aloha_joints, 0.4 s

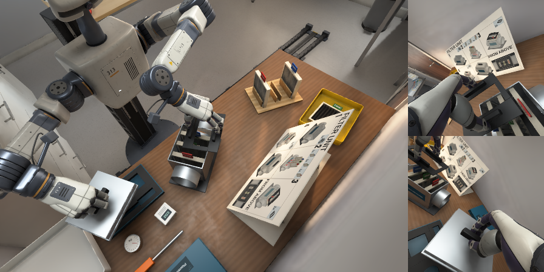R joints 78 75 -40 103 -88 92 -173, 491 -398 240, -1 1 -100, 94 34 0, 10, tips 16 34 124, 24 59 126, 7 58 126, -10 43 56, -22 42 51. L joints 119 4 -99 83 81 -96 97, 573 -33 211, 3 6 -100, -91 -40 -5, 86, tips 15 3 125, 24 -98 126, 6 -98 125, -10 -42 56, -22 -41 51. Torso joints 561. Base. Camera 853 -306 809, -37 35 -86, 79 60 -9
[2.082, 0.078, -1.733, 1.448, 1.409, -1.677, 1.693, 0.90, 0.015, 0.003, 0.125, 0.024, -0.098, 0.126, 0.006, -0.098, 0.125, -0.010, -0.042, 0.056, -0.022, -0.041, 0.051, 1.364, 1.317, -0.698, 1.799, -1.540, 1.599, -3.015, 0.10, 0.016, 0.034, 0.124, 0.024, 0.059, 0.126, 0.007, 0.058, 0.126, -0.010, 0.043, 0.056, -0.022, 0.042, 0.051, 0.561, 0.000, 0.000, 0.000]

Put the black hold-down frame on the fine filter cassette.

[2.063, -0.025, -1.724, 1.438, 1.396, -1.673, 1.739, 0.75, 0.017, -0.029, 0.125, 0.023, -0.081, 0.128, 0.006, -0.081, 0.125, -0.010, -0.041, 0.057, -0.021, -0.041, 0.052, 1.367, 1.314, -0.697, 1.800, -1.541, 1.603, -3.012, 0.00, 0.016, 0.044, 0.121, 0.023, 0.053, 0.124, 0.006, 0.053, 0.123, -0.011, 0.043, 0.056, -0.021, 0.041, 0.051, 0.561, 0.000, 0.000, 0.000]
